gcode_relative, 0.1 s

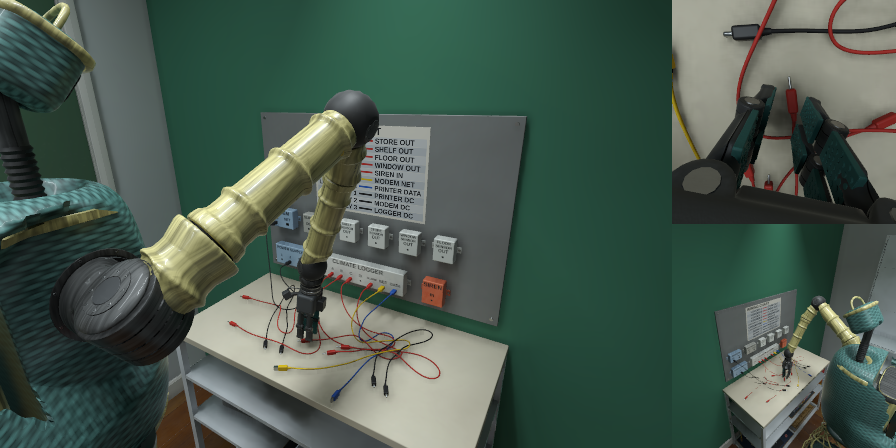R 612 -110 52, -3 12 -99, 97 23 0, 28. Camera -180 -747 766, 79 52 -34, 54 -84 -2

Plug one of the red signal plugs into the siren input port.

G91 G1 X2.2 Y2.3 Z-2.1 A-0.5 B-0.2 C5.1 S21.1
